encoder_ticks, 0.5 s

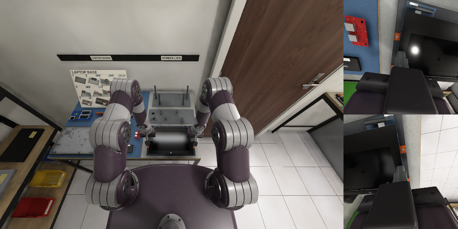R joints -6 50 21 109 -74 -4 80, 376 -139 31, 1 7 -100, 0 -100 -7, 0. L joints -5 51 21 107 -87 -4 92, 382 145 28, 1 -7 -100, -1 -100 7, 0. Torso joints 785. Base. Head 0 55. Camera 11 0 847, 57 0 -82, 0 -100 0
1979,2622,2284,3290,1201,2000,2961,0,1990,2625,2292,3269,1056,2003,3094,0,785,0,0,2048,2047,2673

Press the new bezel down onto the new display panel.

1979,2620,2270,3305,1200,2000,2964,0,1990,2628,2257,3302,1046,2003,3103,0,784,0,0,2048,2047,2673
